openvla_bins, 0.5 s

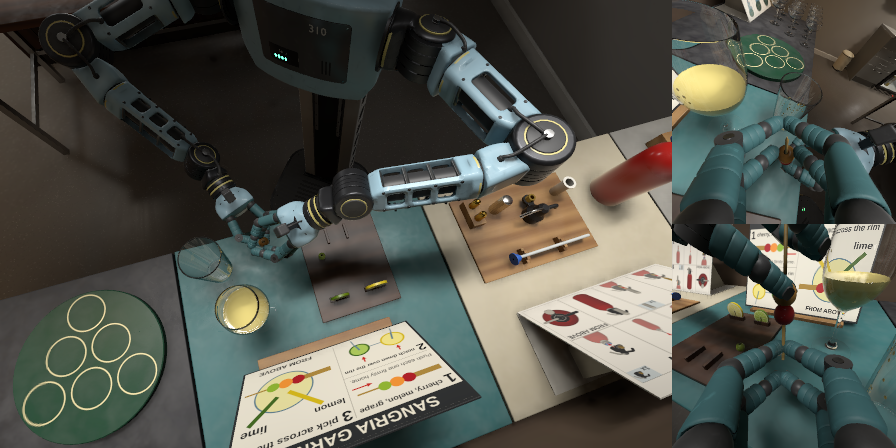R -168 38 726, 59 80 8, -77 59 -24, 0, tips 19 -6 130, 19 6 130, -19 2 128, -19 -8 129. L -150 41 634, -81 41 42, -46 -89 -1, 0, tips 19 6 130, 19 -7 130, -19 -13 131, -19 18 131. Camera 795, 5 -32 -95

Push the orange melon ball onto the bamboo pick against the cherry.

128 128 128 128 128 128 0 128 128 128 128 128 128 128 128 128 128 128 128 128 128 128 128 128 128 111 128 151 129 128 106 130 128 108 129 128 144 129
